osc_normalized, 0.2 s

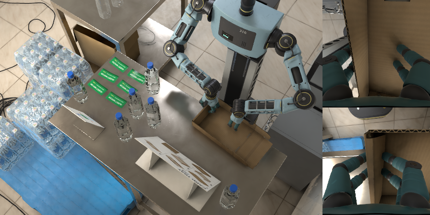R 354 23 26, 0 0 -100, 9 100 0, 18, tips 19 -17 129, 19 17 129, -19 17 129, -19 -17 129. L 336 200 25, -17 1 -98, 98 -6 -17, 76, tips 19 46 131, 19 -46 131, -19 -46 132, -19 45 131. Base. Camera 1236 438 1840, -35 -31 -88, -59 81 -5

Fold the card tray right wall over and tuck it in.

[-0.002, -0.015, -0.001, 0.000, 0.000, 0.000, 0.95, 0.000, 0.017, -0.007, 0.000, -0.021, -0.013, 0.000, -0.014, -0.013, 0.000, 0.012, -0.007, 0.000, 0.000, 0.000, 0.000, 0.000, 0.000, -0.36, 0.000, 0.000, 0.000, 0.000, 0.000, 0.000, 0.000, 0.000, 0.000, 0.000, 0.006, -0.003, 0.000, 0.000, 0.000]
